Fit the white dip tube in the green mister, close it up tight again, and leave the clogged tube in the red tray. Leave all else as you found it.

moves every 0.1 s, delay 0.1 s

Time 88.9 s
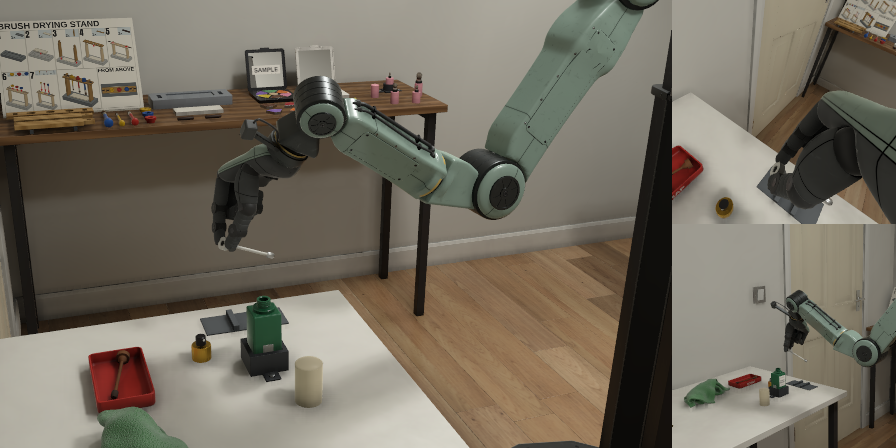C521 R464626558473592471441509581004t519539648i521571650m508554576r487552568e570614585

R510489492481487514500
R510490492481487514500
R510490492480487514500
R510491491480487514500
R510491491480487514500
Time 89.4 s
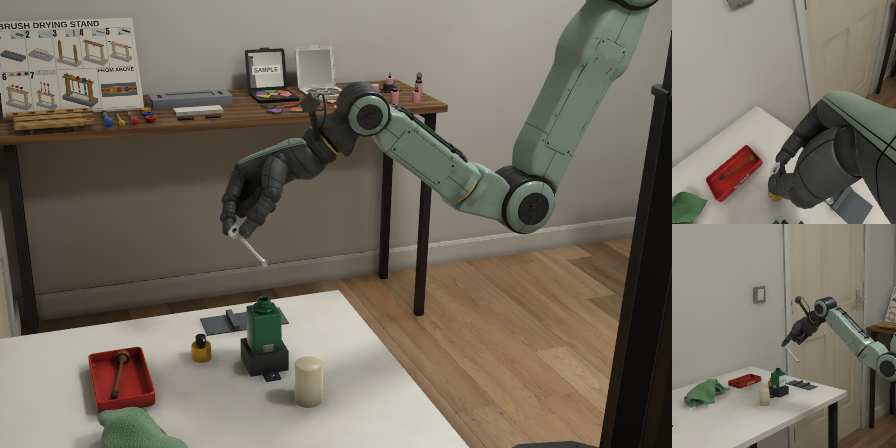C521 R470619552464566434420516558004t518539648i521571650m508554576r487552568e587624598

R510492490481487514500
R509493489482487513500
R509494489483488512500
R508496490484490511500
R508500489486491509500
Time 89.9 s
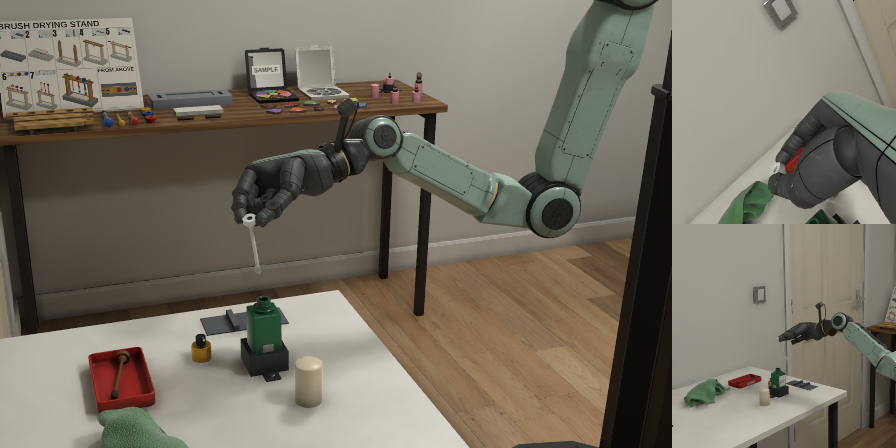C521 R476613545472531409406509532004t518539648i521571650m508554576r487552568e600628605

R509503488487492508500
R507508490489493507500
R504512495492495505500
R501509499495497503500
hold
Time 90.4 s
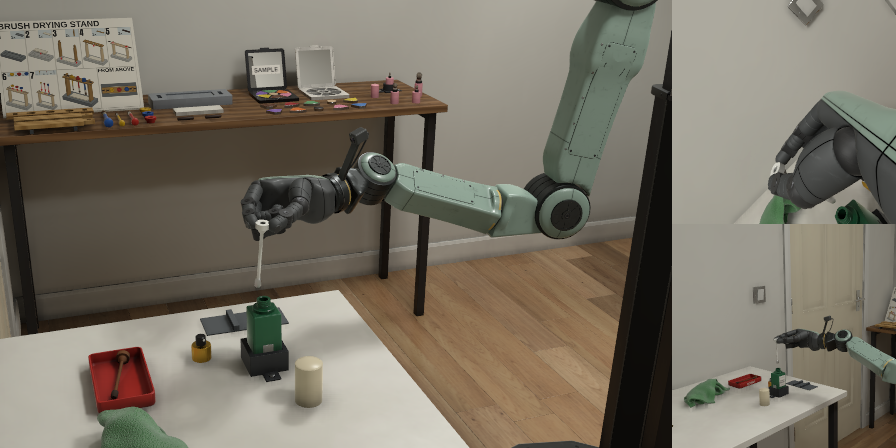C521 R480614540482507402402501518004t518539648i521571650m508554576r487552568e604629606

hold
R500502500500500497500
R499503500500500494500
R499503501499500494500
R499503501499500496500
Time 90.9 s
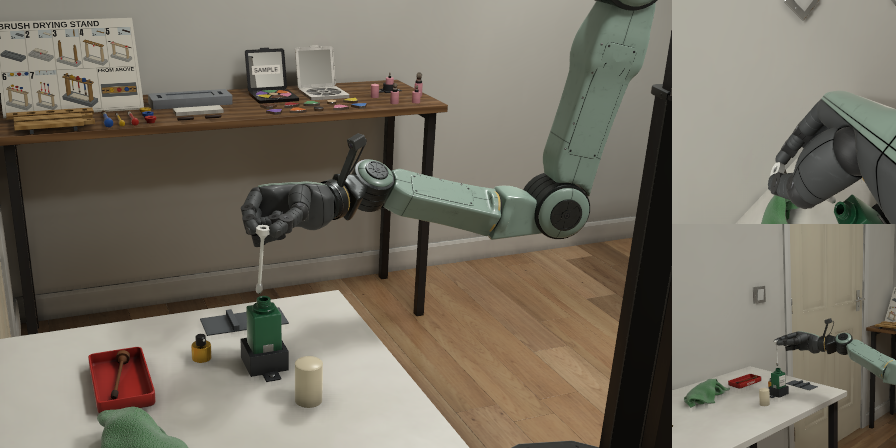C521 R480616540483505402402504517004t518539648i521571650m508554576r487552568e603629606

R500506500500500497500
R500509500
R500511500
R500511500
R500515500
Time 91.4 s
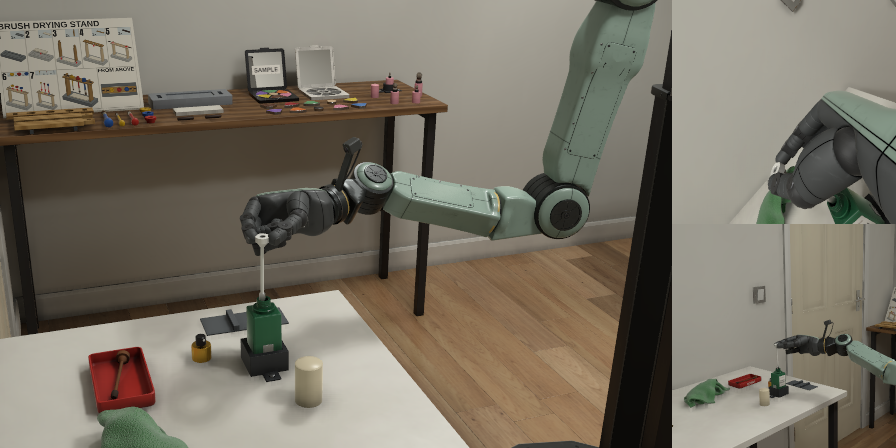C521 R480619540484505402402509517004t518539648i521571650m508554576r487552568e604629606

R500521500
R500526500
R500529500
R500528500
R500526500
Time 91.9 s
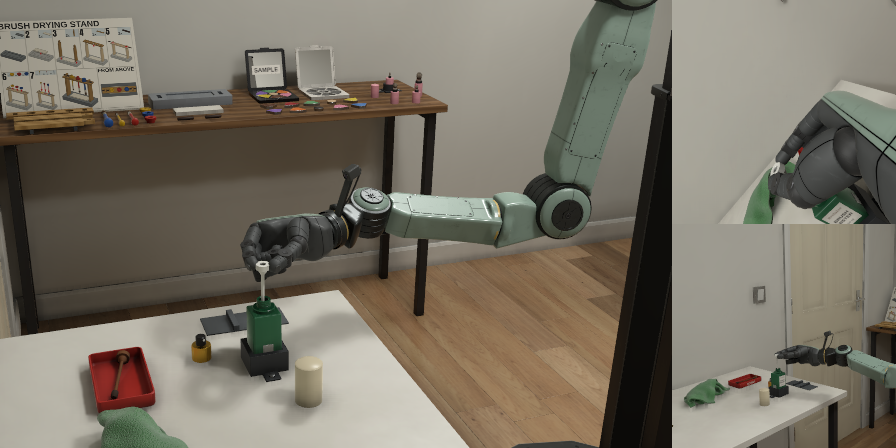C521 R480632540484505401402509517004t518539648i521571650m508554576r487552568e604629606

R500519500
R500512500
R500509500
R500508500
R500504500
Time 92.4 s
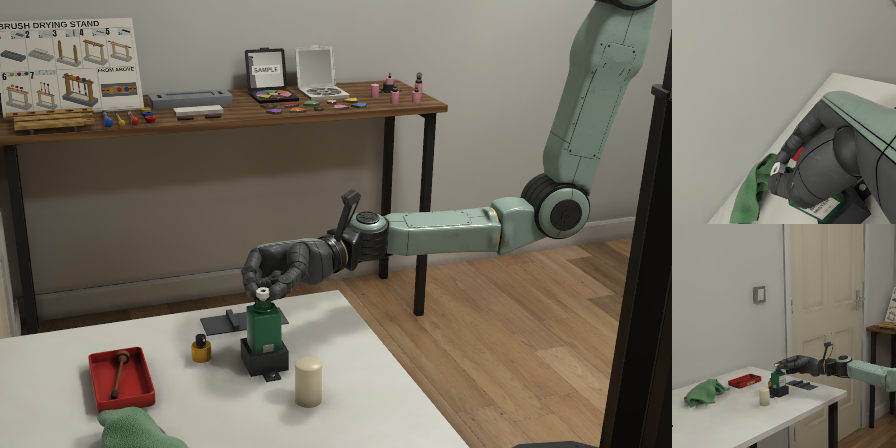C521 R480641540484505402402509517004t518539648i521571650m508554576r487552568e604629606

hold
R500502499
hold
R500500500
hold
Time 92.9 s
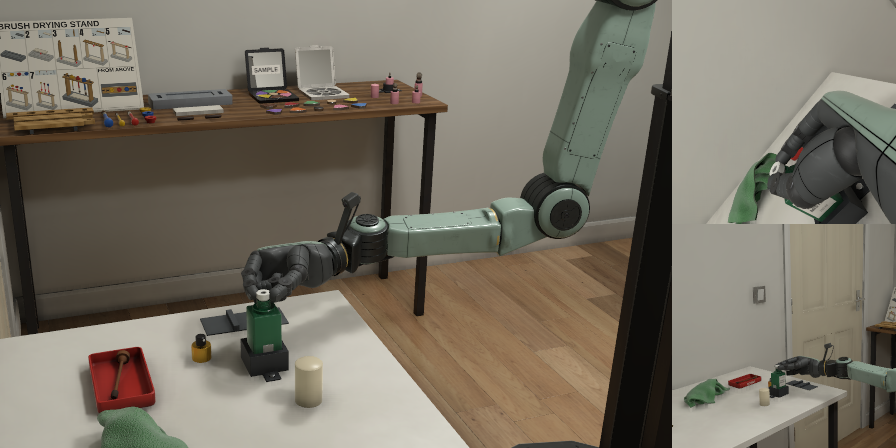C521 R480642540483505402402509517004t519539649i521571650m508554576r487552568e603629606

hold
hold
R500501499500503500500t501512496i502488496
R501501498500505500500t501505499i501495499
R501500499500504500500t500499500i500501500
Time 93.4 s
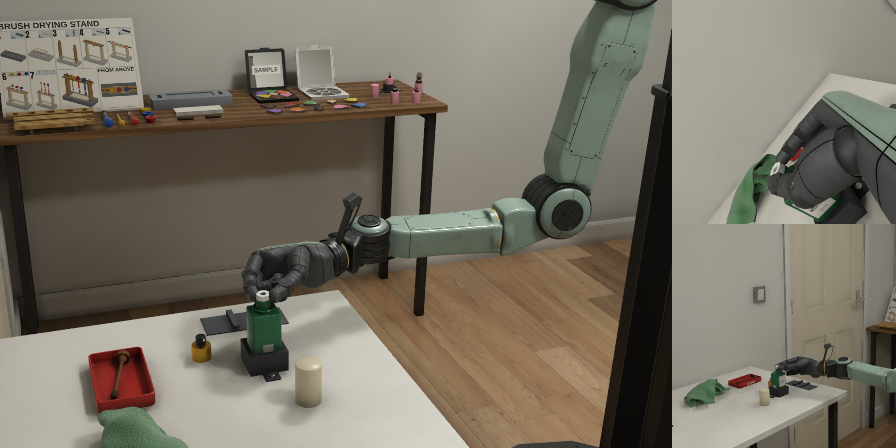C521 R480642540481506402402509520005t519539648i521571650m508554576r487552568e604629606

R500498499
R500488499
R500477500t500499500i500501500
R500474500t500498500i499502500
R500478500t501494500i499507500m500500502r500499502
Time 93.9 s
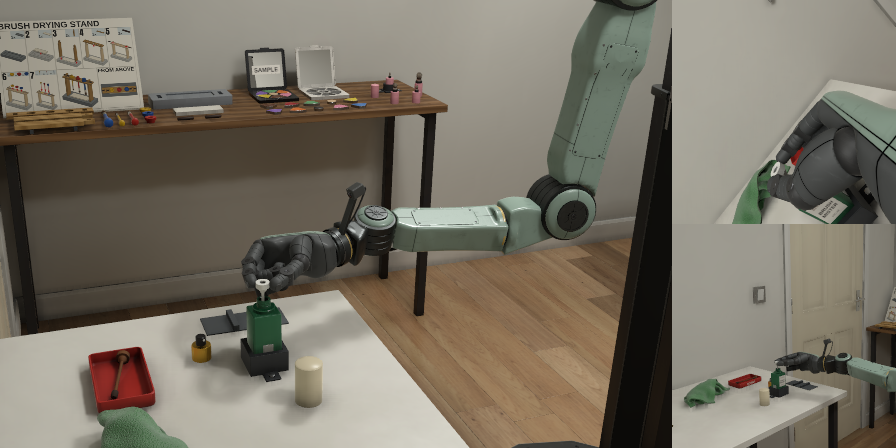C521 R480636540478506403403509522008t518537649i521574651m508554575r487552568e606630606

R500487500t501492500i499509499m500499506r500497507
Rt501490500i499510499m500497507r500497508
Rt500490500i499510500m500499508r500498508
Rt500489500i499511500m500501505r500499505
Rt500490500i500510500m500501504
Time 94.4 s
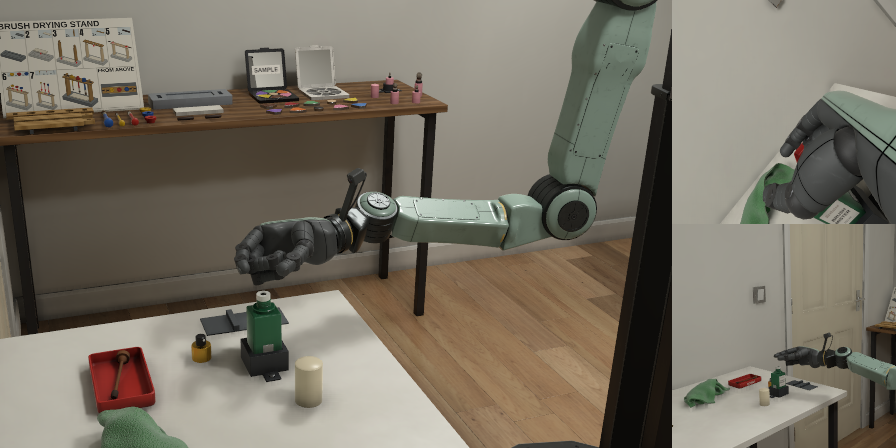C521 R480631540478506403403509522027t519524649i520588650m508552584r487549577e607630606

Rt500491501i501510501m500500506
Rt500486502i504515502m499503525r500500501
Rt500479501i507522501m498527551
Rt501476498i509523498m499554553
Rt501483496i507516497m501567534
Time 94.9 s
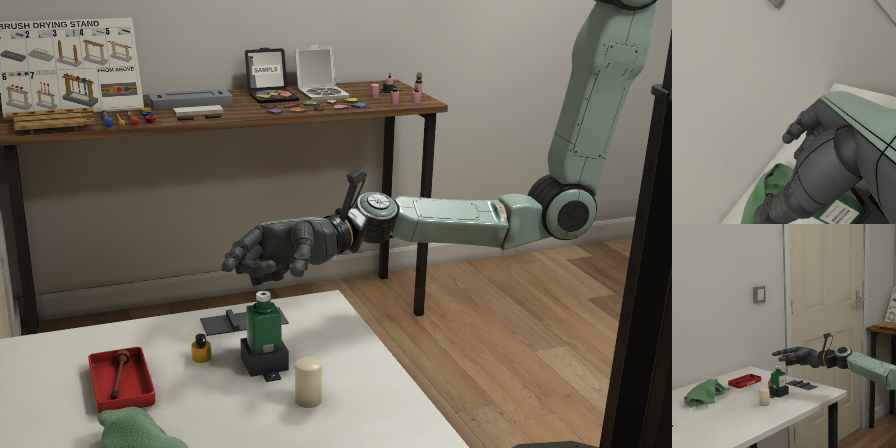C521 R480631540478506403403509522071t519499651i525614652m506566629r487548579e607630606

Rt500491498i504508498m502540511
Rm501523501
hold
Rt500502501i500496501m500497500
R494499499504498502500t500504501i500493501m500490500
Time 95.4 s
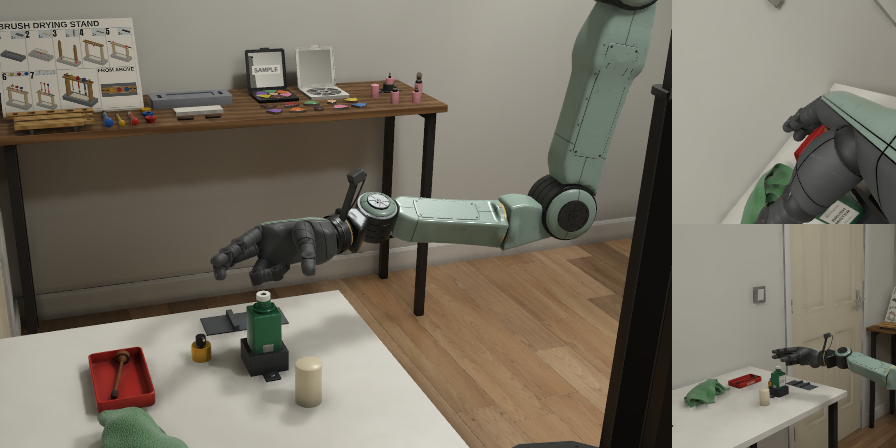C521 R480631540478506403403509522115t519487647i530625649m508625650r487548579e607630606

R486498497509495504500t500508501i500491500m500488500
R478498495515491505500t500510501i500490500m500490500
R474498495521488507500t500510501i500490500m500490500
R473497495523487508500i501490500m500489500
R474497495524486508500t500505499i501490500m501495500
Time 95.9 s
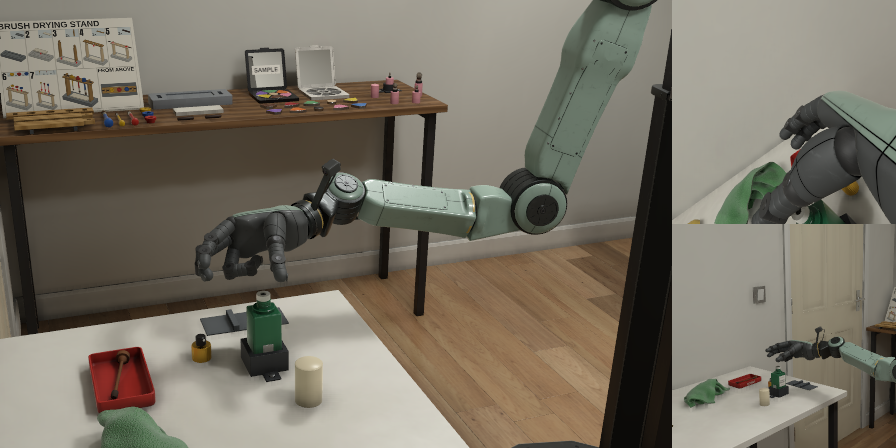C521 R471631538492529405400495507089t519500651i530609650m508606650r487548579e593627605

R476498495524486508500t500503498i500496500m501495500
R477499496524487508500t500506499i500496500m500496500
R478501496524487508500t500509500i500496500m500497500
R480502496523487508500t500501500i500499500
R483505497522488507500t500505500i500497500m500497500r500500499
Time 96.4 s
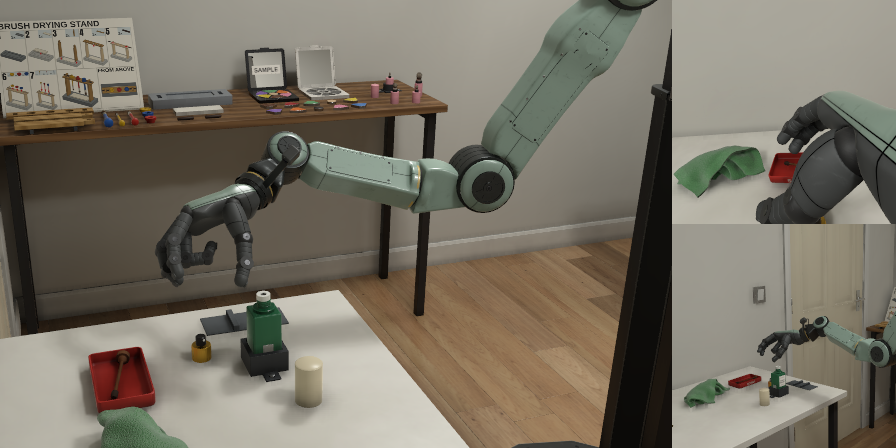C521 R458633536507567426404484476071t519509649i531600650m508599650r487548579e569616602

R486508498521488507500t500501500i500499500m500499500r500500501
R491511500521488508500t500504500
R497514503521488508500i500498500m500499500r500500501
R502517504522488507500t501508500i500495500m500497500r500500497
R504519505523487508500t500501500i499500500m500501500r500500499
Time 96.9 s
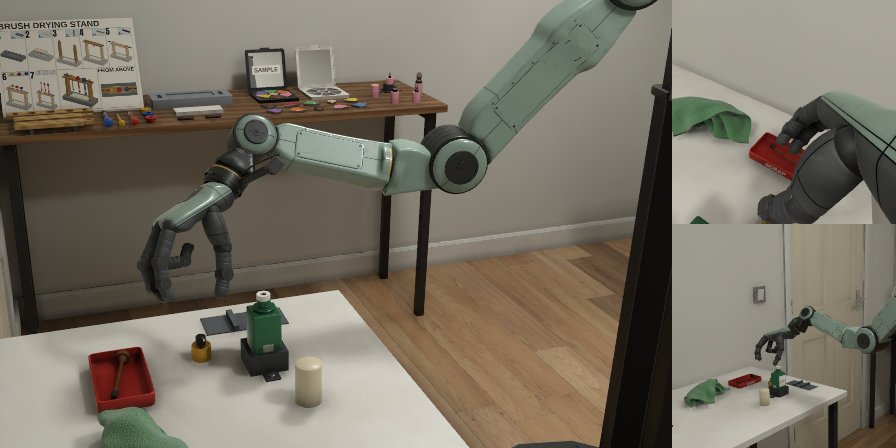C521 R454640538509592461415486448066t519512649i531598650m508597650r487548580e555606597

R505522504523487508500t500500499i500502500
R504523502521488507500t500498500r500500502
R502520501516491506500r500500501
R502516499510494504500
R501510500505497502500
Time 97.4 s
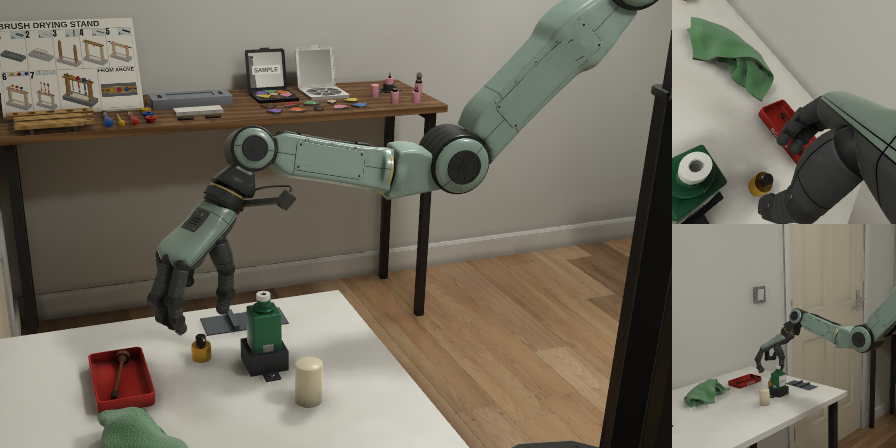C521 R455652541501600497430499429066t520513649i531599650m508598650r487548580e555604591

hold
R500500500
hold
R500501500t500501500i500499500m500499500
R500509500t500505500i500495500m500495500
R499518501t500508500i500492500m500492500
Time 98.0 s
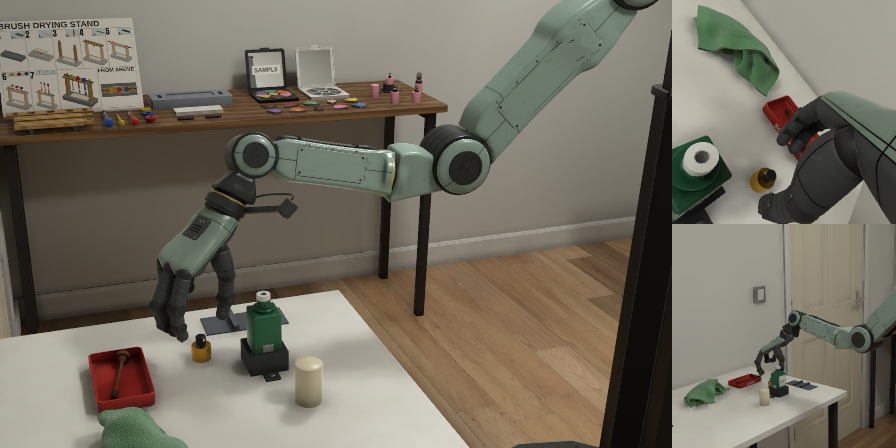C521 R455654541500600500431500428065t520514649i531598650m508598650r487548580e555604590

R499523501t500511500i500490500m500490500
R499522500t500511500i500489500m500489500
R500518500t500510500i500489500m500489500
R501512500t500510500i500489500m500489500
R501506500t500510500m500489500
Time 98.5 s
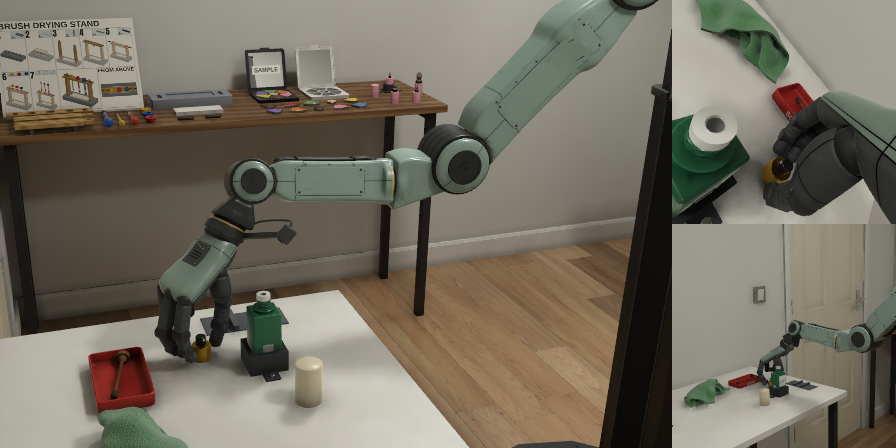C521 R455665541500600500431500428033t520529649i531582650m508582650r487548580e555604590

Rt500506500i500494500m500495500
Rt500501499i500499499m500499499
Rt500505498i499498499m500498498r500500499
Rt500509497i499496499m500496498r500500496
hold
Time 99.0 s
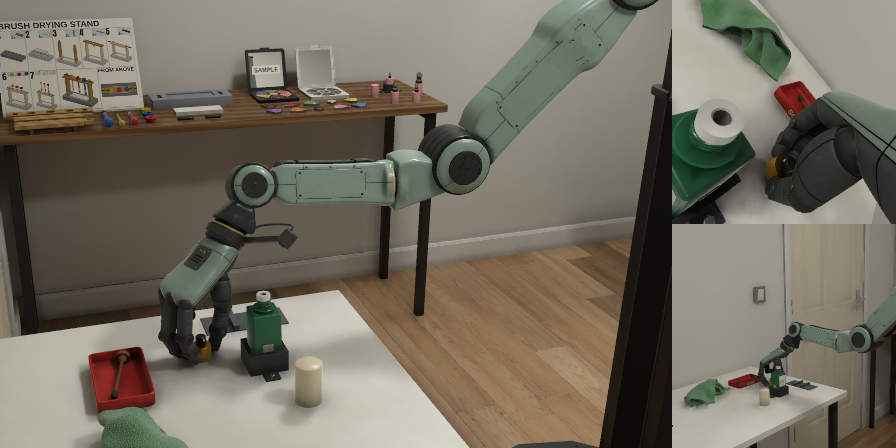C521 R455666541500600500431500428023t520534649i531576650m508576650r487548579e555604590

Rm500495499r500500496
Ri500495499r500500497
Rr500500497
Rt501508498r500501497
hold
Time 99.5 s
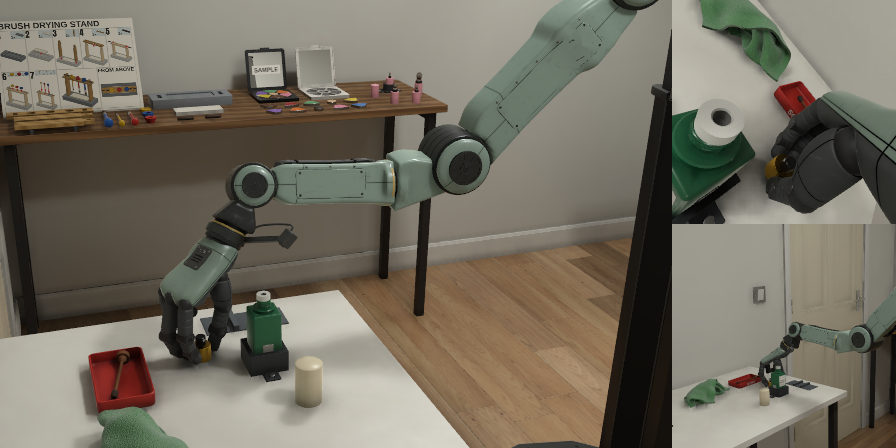C521 R455666541500600500431500428022t519534648i531575650m509576650r487548573e555604590

Ri499496499r500501497
R500499500
R500494500r500501497
R500488500
R501480500501495499500
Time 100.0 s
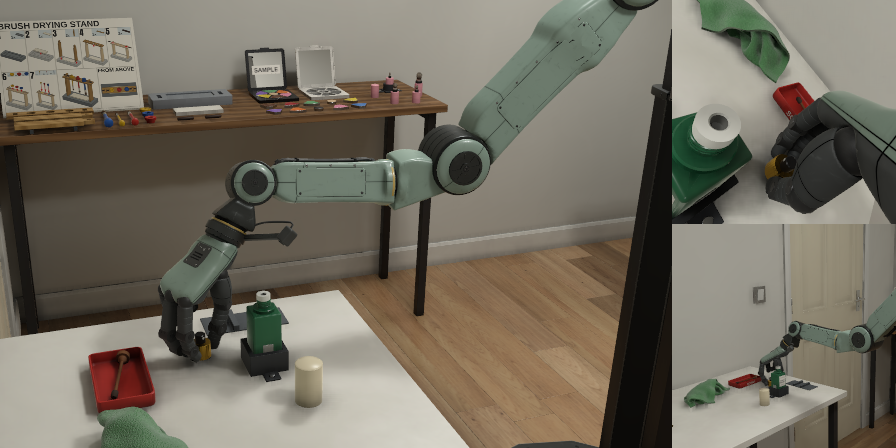C521 R455664541500600500431500428022t520534648i531576650m509576650r487550569e555604590

R502474500502489498500r500502499
R504471499503483497500
R508473498505478497500t501510498m499495498
R510473497504475497500t501511497i499495498m499494497
R512474497503473497500t501512497i499494498
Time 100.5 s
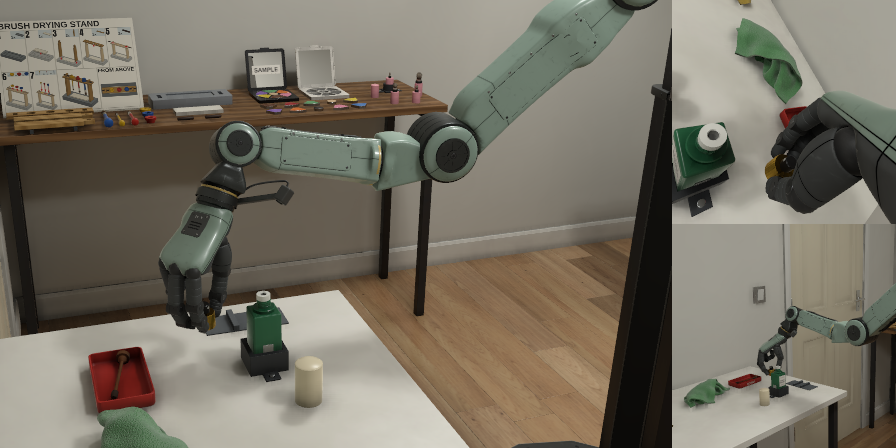C521 R458651541502600506454507411022t520534648i531576650m508576650r487552567e549598590

R513475498502473497500
R513476498501473497500
R513477498499473498500
R515479499498474498500
R516482499498477498500
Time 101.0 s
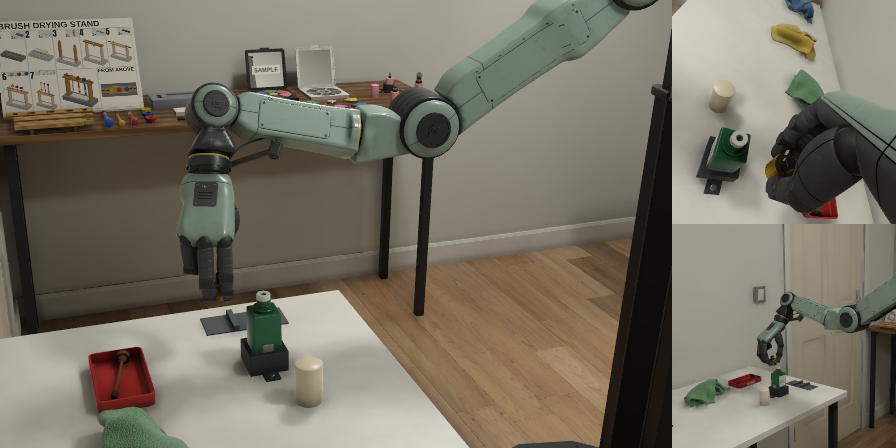C521 R465638540501600509503509400022t520535648i531575650m508575649r487552567e541588588

R515485498498479498500
R516490498497481499500
R518493498497483499500
R520497498497484499500
R520500497496484499500
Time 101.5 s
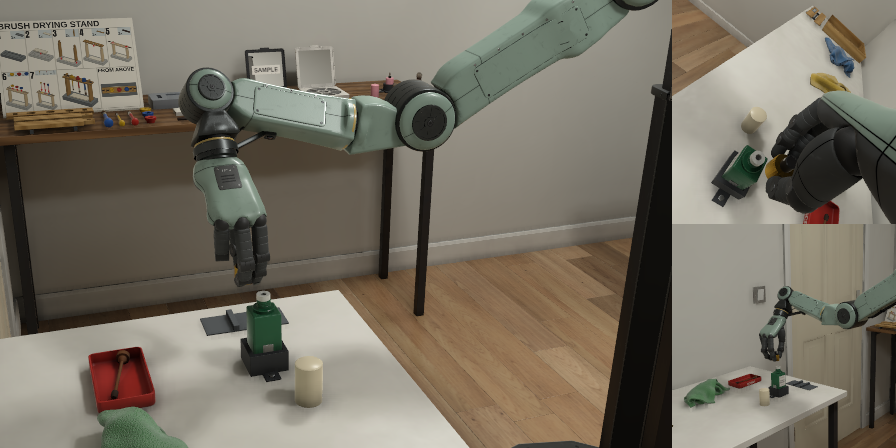C521 R474631539500600504539504408022t520535648i531575650m508575649r487552567e539584586

R516506498497487499500
R509510499498492499500
R504508500499496499500t500508499i499496499m500496499
hold
hold
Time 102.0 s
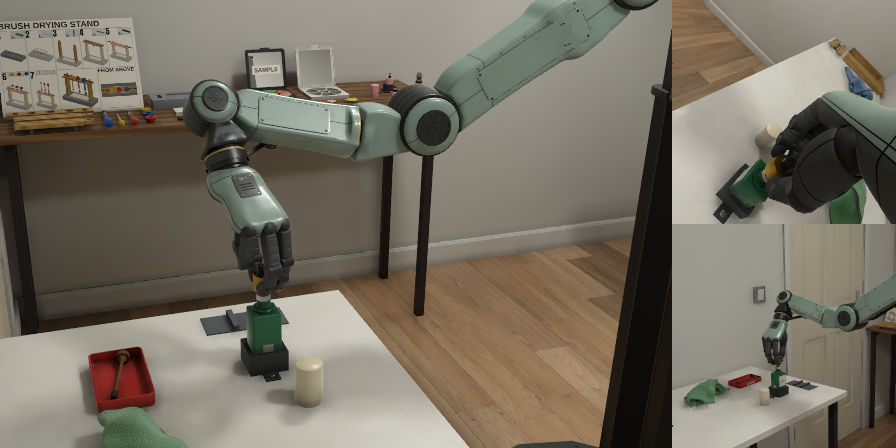C521 R480634538500600500554500416022t520534649i531575650m508575650r487552567e540586585

hold
R501503500
R501506501
R500507501
R500506500
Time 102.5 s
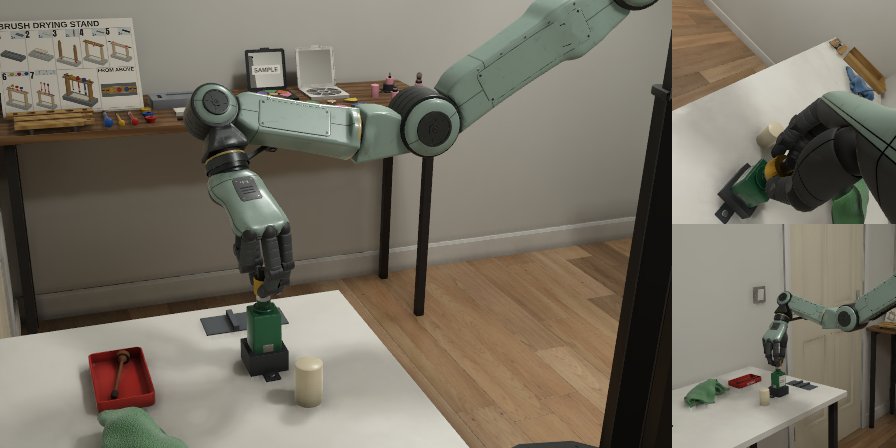C521 R480636538500600500554500416022t519534649i531576650m508576650r487552567e541587585

R500506500
R500506500
hold
hold
hold
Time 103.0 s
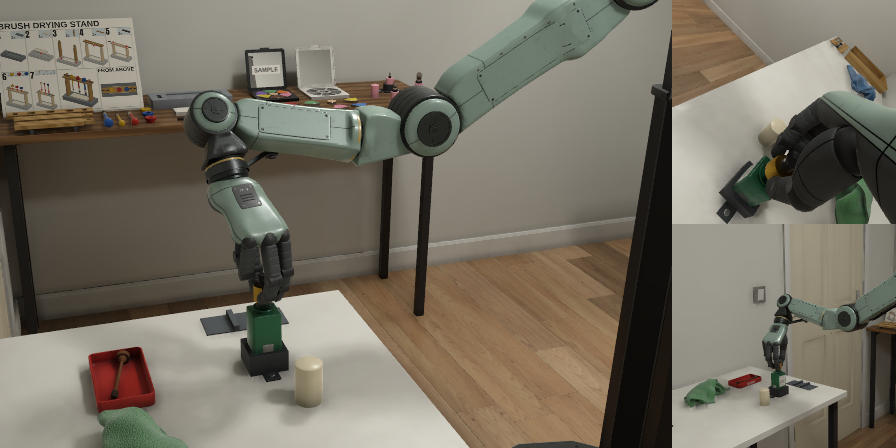C521 R480638538500600500554500416022t519534649i531576650m508576650r487552567e541587585

R500500500500507500500t501510497m500495498
R500500500500516500500t502511497i499494499m500494498
R500500500500525500500t502513496i499494498
R500500500500532500500t502514496i499493498m500493497
R501501500500536501500t502513497
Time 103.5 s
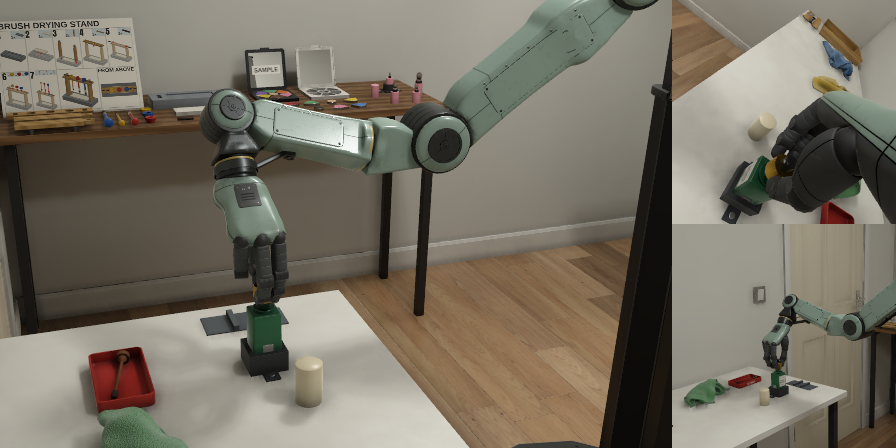C521 R480639538501600500528500404021t519535648i531575650m508576650r487552567e546594588

R501501499500538501500t502515496i499492498m500492497
R501500499500540500500t502516496
R500500500500540500500
R500501500500539500500
R500501499500538500500i498492497
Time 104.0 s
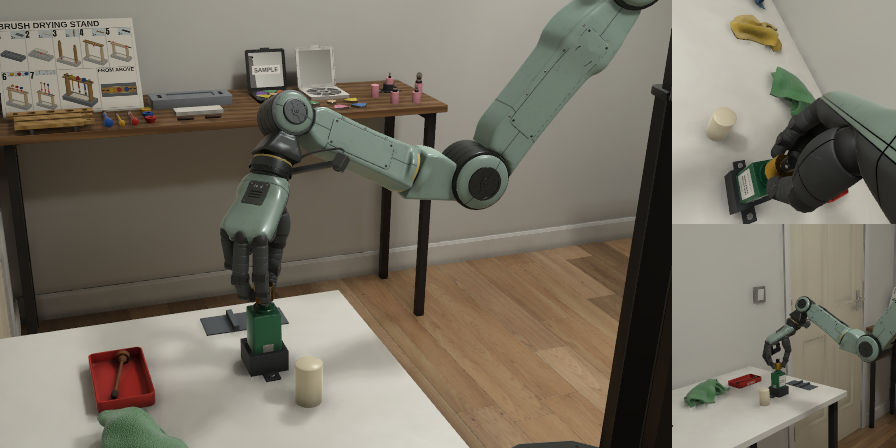C521 R480639538500600500456500410021t519535648i531575650m508575650r487552567e563611592

R501500499501538500500
R501500499501538501500
R500500499501537501500
R500500500500537500500
R500500500500537500500
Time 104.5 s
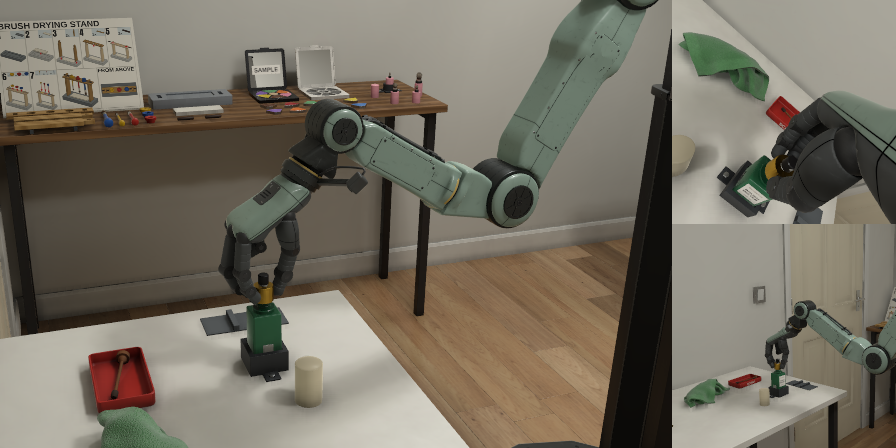C521 R480639538500600499408500461021t519535649i531575650m508575650r487552567e576618588

R500500499501538500500
R500500499502538500500
R500500499501539500500
R500501499501540499500t503517496
R500500499501540499500
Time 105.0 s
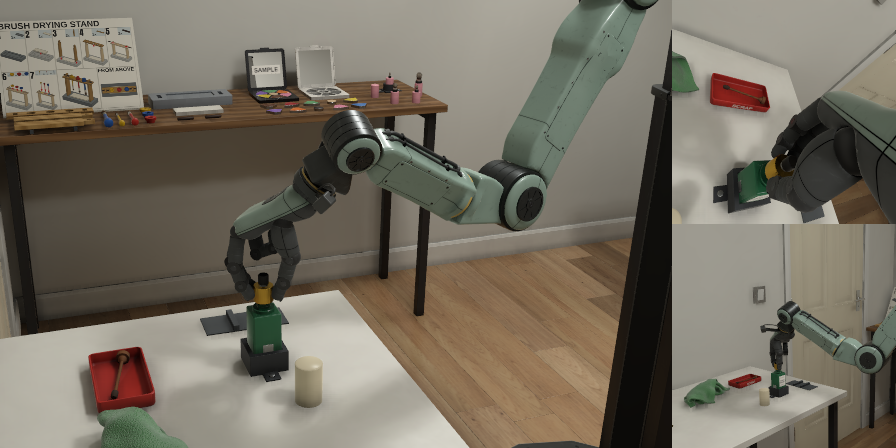C521 R480639538500600499405500532021t519535649i531575649m508575650r487552567e576615579

R500500499501541499500
R500501499501541499500
R500500499501538499500
R500500500501524499500
R500500500
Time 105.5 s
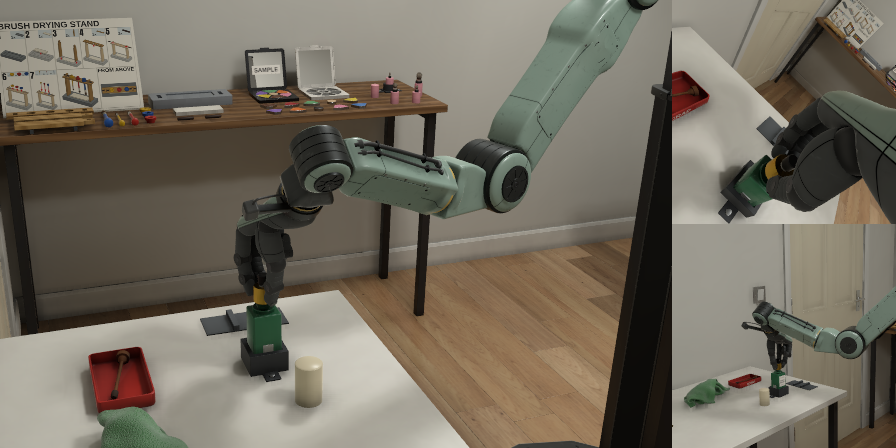C521 R480639538499600499450500587021t519535649i531575649m508576650r487552567e566603566

R500500500501501499500
hold
Rt504511497i499495499m499494498
Rt503509498i499496499m500496498
R500500500500497500500t501503499i500498499m500498499
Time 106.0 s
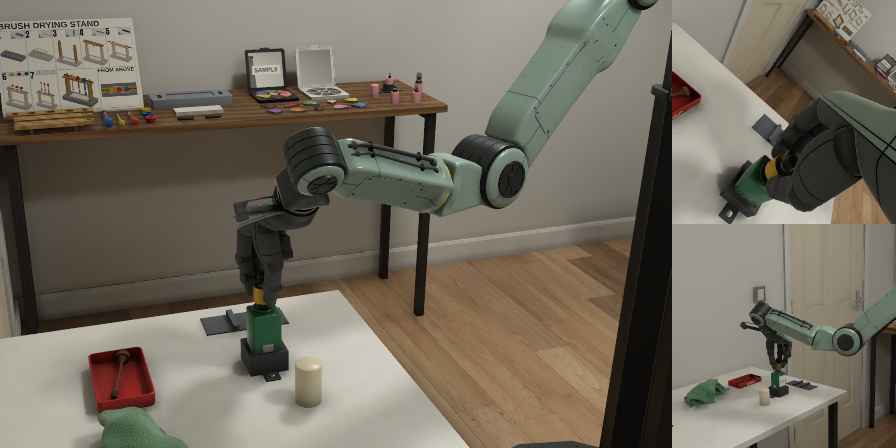C521 R480639538500600500453500588021t520535649i531575650m508575650r487552567e564600564

R500500500500495500500t499500500i500500499m501500500
R500500500500492500500t499500500m500501500
R500500500500488500500t499500500i500501500
R500500500500477500500t499499500m500501500
R500500500500466500500t499497500i500503501m500503500
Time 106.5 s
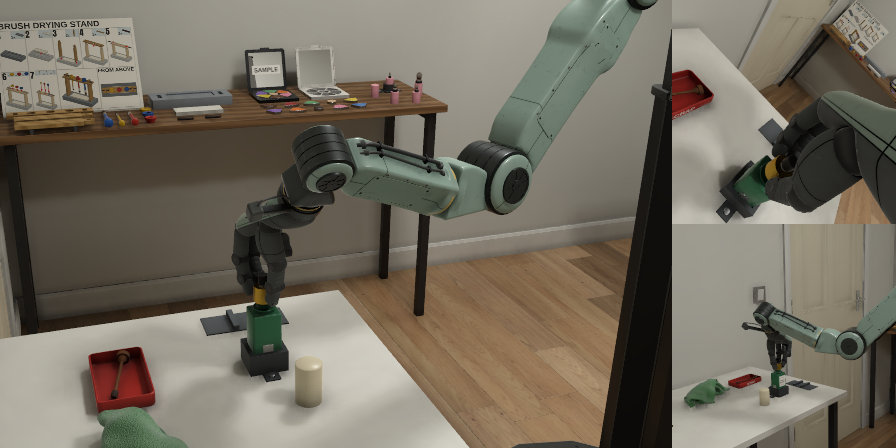C521 R480639538500600500439500579025t519533649i531577649m508577650r487552567e567603566

R500500500500460500500t499496500i500503500m500504500
R501500500500459500500i500502500
R500500501499460500500t501500500i500501500r500498505
R500500501499461500500r500496508
R500500500499462500500i500501500r500497508
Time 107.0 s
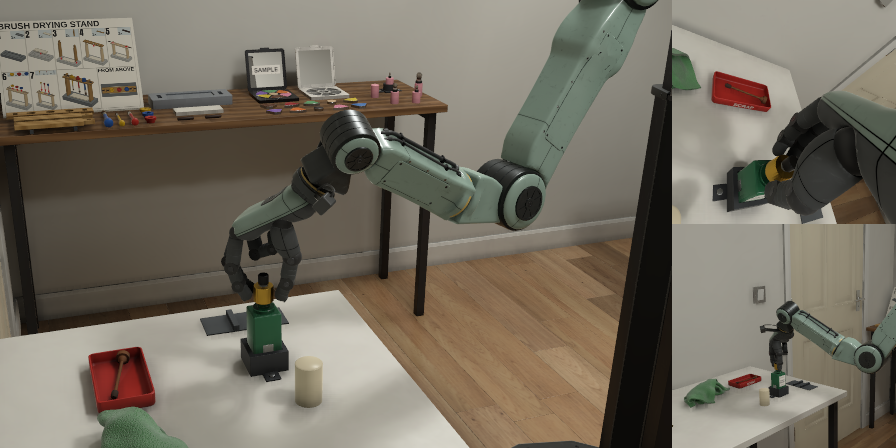C521 R480639538501600500401500516032t519530649i531580650m508581650r487551570e576615579

R500500500499463500500t500501500r500499506
R500500500499463500500r500500504
R500500500499463500500r500500503
R499500501499463500500
R499500501499462500500
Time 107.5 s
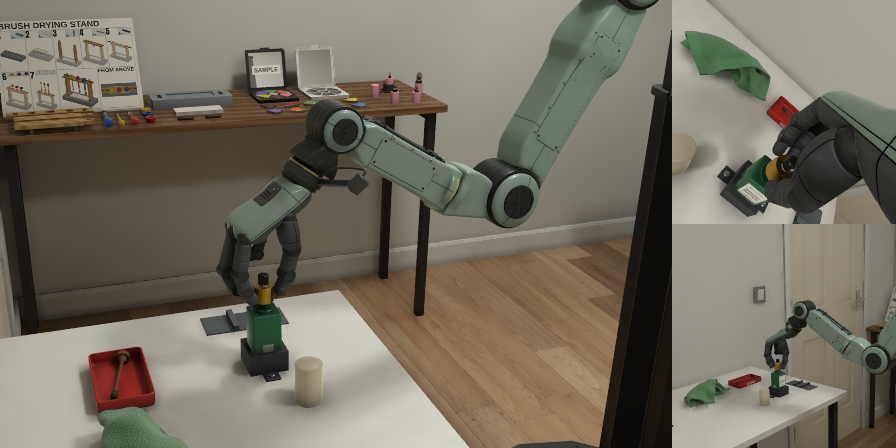C521 R480639538500600501415500448031t519531649i531581650m508581650r487548579e576617588

R500500500499462499500
R500500500499462499500
R499499500500461499500
R499499500500460499500
R500499500500460499500
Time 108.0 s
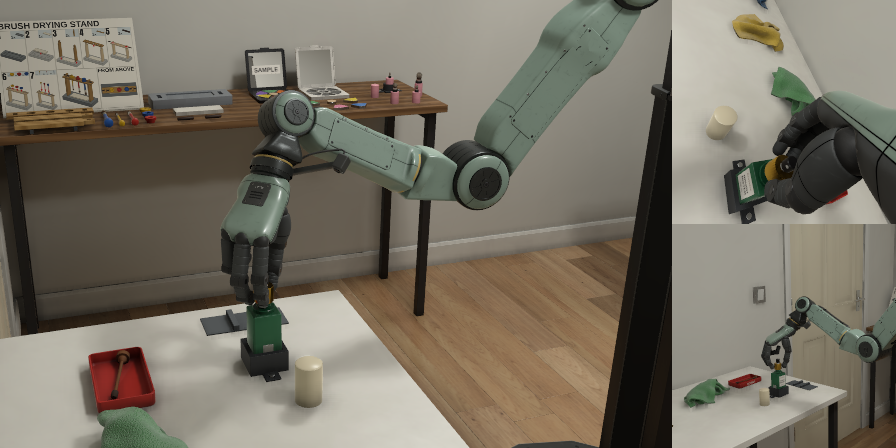C521 R480639538499600501472500404031t519531649i531581650m508581650r487548579e563611591

R500500501500460499500
R500499500500462499500
R500499500500465499500
R501499500500468499500
R501499500500472499500
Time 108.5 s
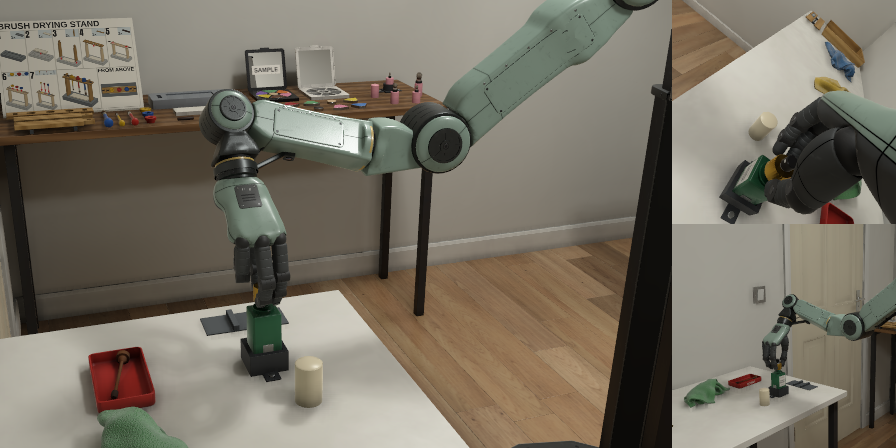C521 R480639538500600500541500409031t519531649i531581650m508581650r487548579e546594588

R500499499500477500500
R499499500500481500500
R499500500500482500500
R500499500500482500500
R501499500500489500500
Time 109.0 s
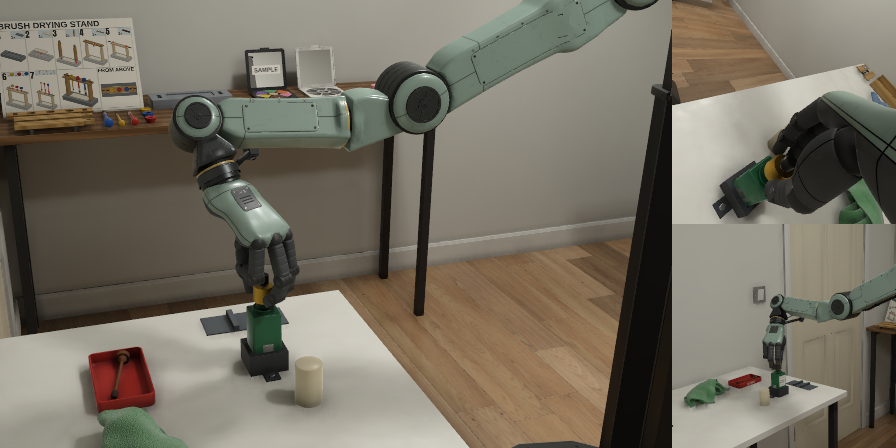C521 R480639538500600500575499433031t519531649i531581650m508581650r487548579e535576582

hold
hold
hold
hold
R499500500500502500500t500503500m500498500
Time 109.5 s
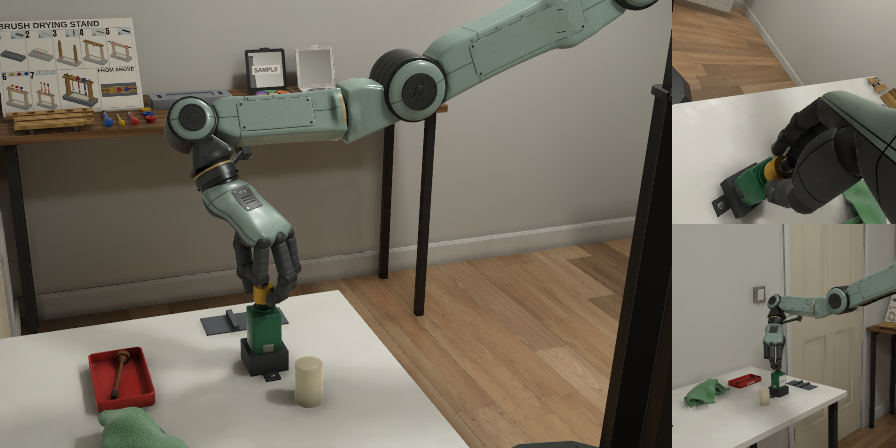C521 R480639538500600500579500438031t519531649i531581650m508581650r487548579e533571580

R500500500500505500500t500506500i500496501m500495500
R500500500500508500500t500506500m500495500
R501501500500510500500t500501500i500495500m500495500
R501501500500516500500t501503499i500498499m500499500
R501500500500523500500t502510498i499496499m500497499r500500499
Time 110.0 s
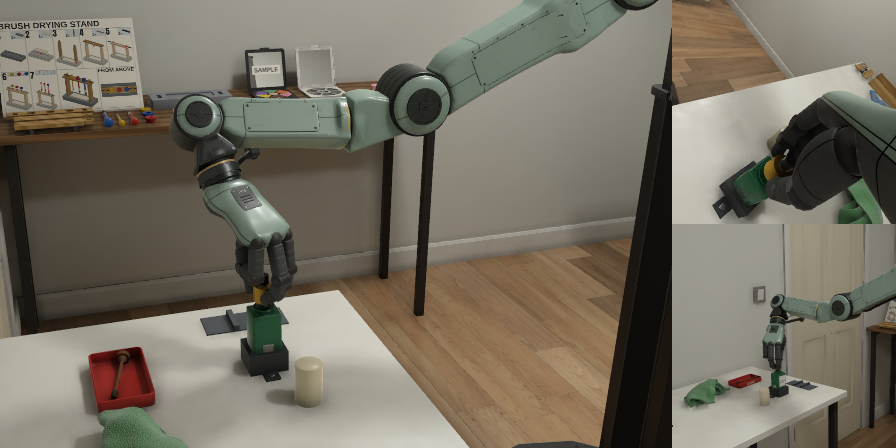C521 R480639538500600500569500428024t518533649i531577650m508576650r487548579e536577582

R501500500500526500500t502517495i499494498m500495497r500500496
R500500500500528500500t503521494i499491498m500492497
R501500500500531500500r500500496
R501500499500534500500i498491497r500500497
R501500499500537500500r500500497
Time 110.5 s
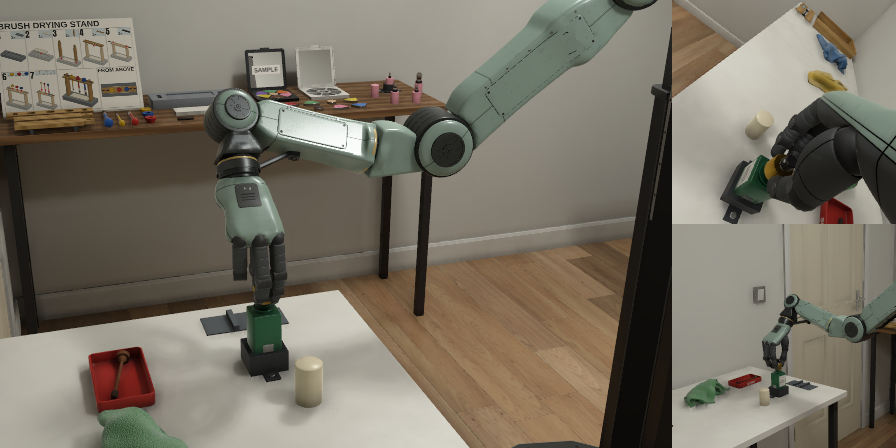C521 R480639538500600500523500403021t518536649i531576650m508576650r487549575e547596588

R501500499500540500500m499493497r500501497
R501500499500541501500
R501500499500540501500r500501497
R500500499500539501500
R500500499500538501500r500501497
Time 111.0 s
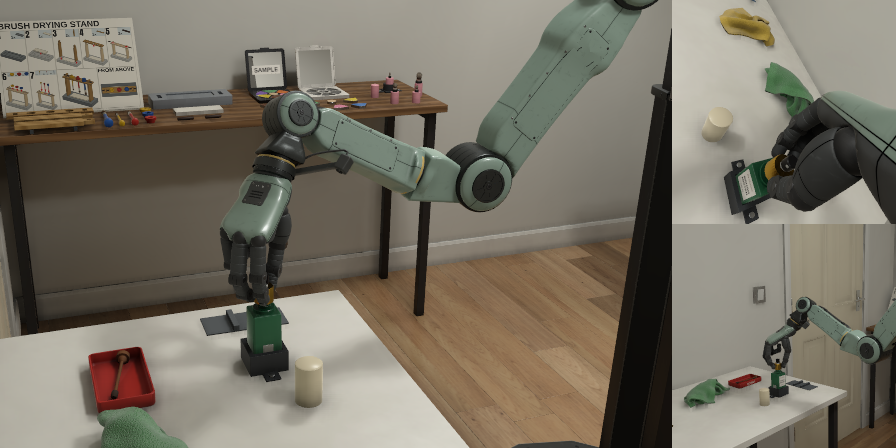C521 R480639538501600500450500413021t518536649i531576650m508575649r487550570e565612591

R500500499500538500500
R500500499500538500500
R500500499501538501500r500501499
R500500499501538501500
R500500499501538501500
